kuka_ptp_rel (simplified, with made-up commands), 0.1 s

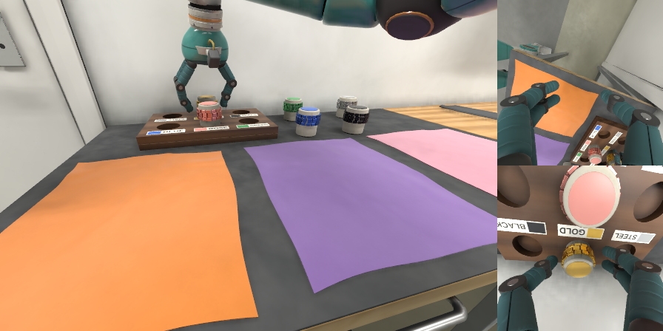R joints 95 29 -45 68 -126 91 130, 671 -45 855, 30 7 -95, -16 99 2, 66, tips 0 -42 146, 12 40 147, -12 41 147. L joints 103 77 -61 121 -79 95 88, 431 208 931, 0 0 -100, 94 33 0, 61, tips 0 40 145, 12 -39 147, -12 -38 147. Torso joints 393. Base. Head -14 29. Camera 185 -23 945, 85 -22 -48, -25 -97 0

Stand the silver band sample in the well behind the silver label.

R: PTP_REL {A1 0.52, A2 0.13, A3 0.18, A4 0.06, A5 0.31, A6 0.55, A7 0.01}
L: GRIP(62.2)
